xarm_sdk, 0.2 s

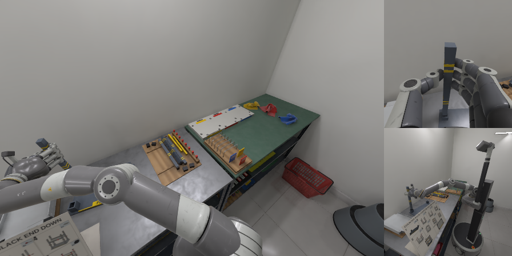R 580 720 315, 97 8 -24, 8 -100 1, 14, tips 0 -20 175, 30 18 178, 0 18 178, -30 18 178. Base. Camera 24 139 806, 75 -17 -64, -22 -97 0
arm.set_servo_cartesian([580.1, 720.1, 314.6, 178.4, -76.4, 6.3])
arm.set_gripper_position(79)
arm.move_thumb(0.0, -19.5, 174.8)
arm.move_index(30.3, 17.7, 178.1)
arm.move_middle(0.0, 18.0, 177.6)
arm.move_ring(-30.3, 17.8, 177.7)
base.move(0.0, 0.0, 0.0)

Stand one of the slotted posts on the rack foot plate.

arm.set_servo_cartesian([580.9, 719.5, 302.8, 178.6, -76.6, 6.4])
arm.set_gripper_position(0)
arm.move_thumb(0.0, -1.5, 167.8)
arm.move_index(30.3, 5.2, 173.5)
arm.move_middle(0.0, 7.8, 173.7)
arm.move_ring(-30.3, 6.1, 173.3)
base.move(0.2, 0.0, 0.0)
